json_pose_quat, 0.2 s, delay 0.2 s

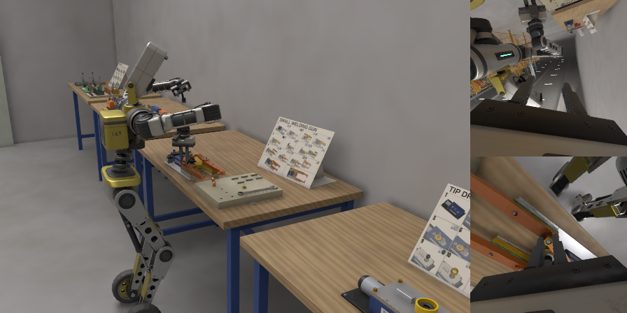R 266 -67 942, 0 0 -100, -86 52 0, 16. L 354 216 1244, -20 -98 -6, 88 -21 43, 56. Base. Camera -375 -2223 1664, 38 88 -30, 92 -39 0
{"right": {"position": [0.266, -0.067, 0.942], "rotation": [0.001, -0.492, 0.871, 0.000], "gripper": 0.016}, "left": {"position": [0.354, 0.216, 1.244], "rotation": [0.539, 0.652, 0.327, -0.422], "gripper": 0.056}, "base": [0.000, 0.000, 0.000]}

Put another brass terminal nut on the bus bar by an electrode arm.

{"right": {"position": [0.266, -0.066, 0.938], "rotation": [0.001, -0.491, 0.871, 0.000], "gripper": 0.000}}
